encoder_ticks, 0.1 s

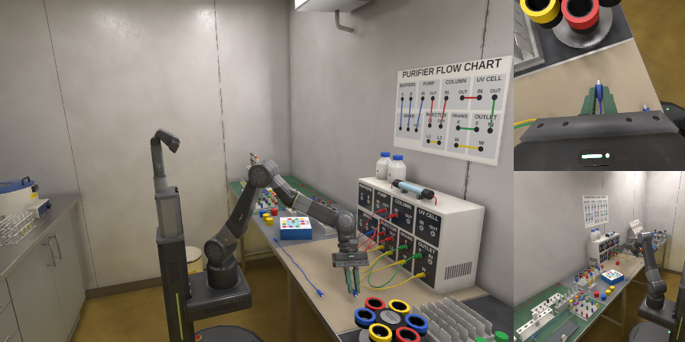R joints 41 39 72 -31 59 78, 423 -520 51, -12 -48 -87, -97 26 0, 13. Torso joints 306. Base. Camera -112 -1289 683, 26 94 -23, 96 -28 -4
2514,2494,2864,1692,2718,2935,13,306,0,0,2048

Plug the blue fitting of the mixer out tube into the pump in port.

2512,2468,2810,1714,2787,2888,0,306,0,0,2048
